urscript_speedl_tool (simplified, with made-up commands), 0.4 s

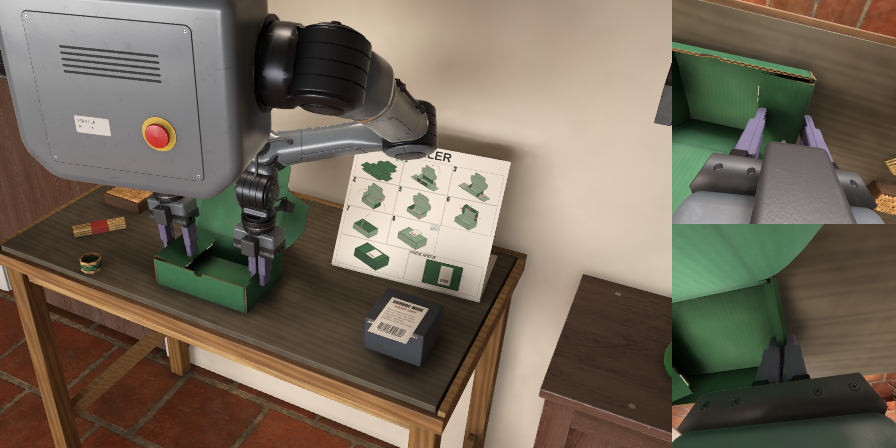R -140 860 1199, -1 100 1, 90 1 -44, 10. L -321 845 1286, 9 100 -4, -89 10 44, 50. Base. Camera 927, 1 52 85, 100 -2 0

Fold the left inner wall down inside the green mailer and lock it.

right: speedl(in_tool([0.000, 0.000, 0.000, 0.00, 0.00, 0.00]), a=5)
right: rq_move(236)
left: speedl(in_tool([-0.001, 0.001, 0.002, -0.17, -0.01, 0.00]), a=5)
left: rq_move(120)
set_base([0.000, 0.000, 0.000])
